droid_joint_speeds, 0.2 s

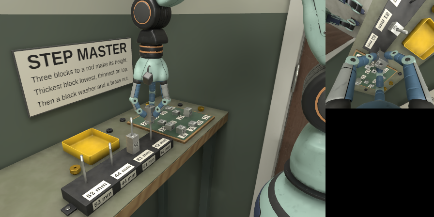R joints -4 6 121 2 43 -1, 374 32 109, 2 3 -100, 100 6 2, 21, tips 0 -16 146, 18 10 146, -17 10 146. Torso joints 271. Base. Camera 12 483 354, 54 -75 -38, -82 -58 -1

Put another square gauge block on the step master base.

[0.01, 0.28, 0.15, 0.02, -0.43, -0.03, 0.95, 0.000, 0.000, 0.000, 0.005, 0.000, 0.000, 0.000, 0.000, 0.000, 0.000, 0.000, 0.000, 0.00]
